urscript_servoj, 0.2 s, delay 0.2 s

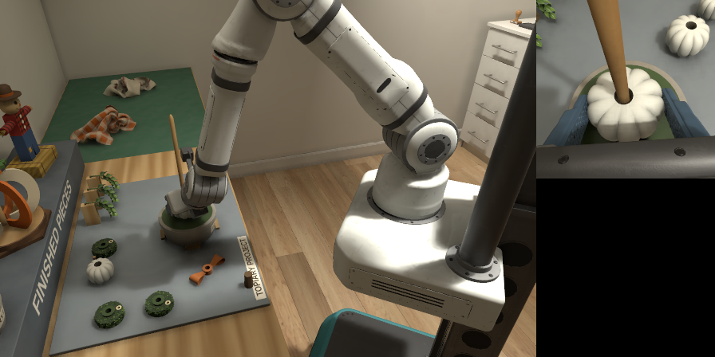R joints -34 39 124 -94 43 -24, 544 146 92, 60 -42 -68, -57 -82 0, 72. Torso joints 489. Base. Camera 41 760 668, 35 -76 -55, -91 -41 -2
servoj([-0.6012, 0.6773, 2.1668, -1.6344, 0.7576, -0.4145])
rq_move(88)
set_torso([0.489])
set_base([0.000, 0.000, 0.0000])

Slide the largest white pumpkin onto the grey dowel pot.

servoj([-0.6011, 0.6782, 2.1663, -1.6349, 0.7576, -0.4140])
rq_move(60)
set_base([0.000, 0.000, 0.0001])
